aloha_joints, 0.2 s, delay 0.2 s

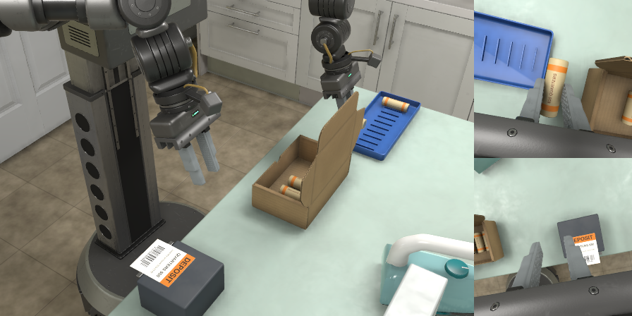R joints 125 49 -117 107 -72 6 -38, 569 -364 275, 34 2 -94, 7 -100 0, 30. L joints 100 19 -112 101 -68 -14 -5, 584 153 108, 34 2 -94, 7 -100 0, 24. Torso joints 782. Base. Camera 1031 -893 863, -47 62 -62, 80 60 0
[1.743, 0.335, -1.958, 1.766, -1.188, -0.251, -0.089, 0.22, 2.190, 0.860, -2.045, 1.866, -1.248, 0.102, -0.655, 0.28, 0.782, 0.000, 0.000, 0.000]

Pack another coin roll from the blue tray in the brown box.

[1.727, 0.044, -1.920, 1.600, -1.242, -0.203, 0.050, 0.11, 2.190, 0.861, -2.045, 1.868, -1.248, 0.101, -0.654, 0.28, 0.782, 0.000, 0.000, 0.000]
